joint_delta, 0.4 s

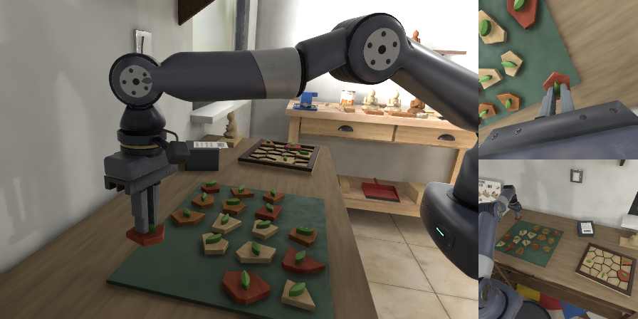R joints -26 78 17 0 85 -146, 676 298 92, 0 0 -100, 15 99 0, 12. Torso joints 535. Base. Camera 428 679 344, 24 -92 -30, -96 -27 5

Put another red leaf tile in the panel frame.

R500496491500515500488 B500500500
